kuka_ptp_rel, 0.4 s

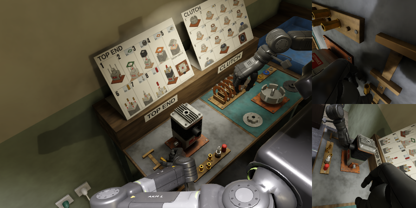R joints 84 80 -81 128 100 -57 -15, 341 -232 1091, 0 0 -100, 49 87 0, 13, tips 16 27 124, 16 66 126, 6 44 74, -10 40 66, -21 39 59. L joints 69 43 -117 121 0 -59 -2, 403 146 876, 79 34 -50, -5 87 50, 14, tips 15 -27 124, 15 -67 125, 7 -44 74, -10 -40 66, -22 -39 59. Torso joints 393. Base. Camera -42 435 1787, 58 -37 -72, -62 -78 -10

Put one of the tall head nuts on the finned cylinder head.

R: GRIP(12.5)
L: GRIP(7.4)
L: SET_thumb({thumb_x 0.1, thumb_y -3.9, thumb_z 0.0})
L: SET_index({index_x 0.5, index_y 4.7, index_z 0.3})
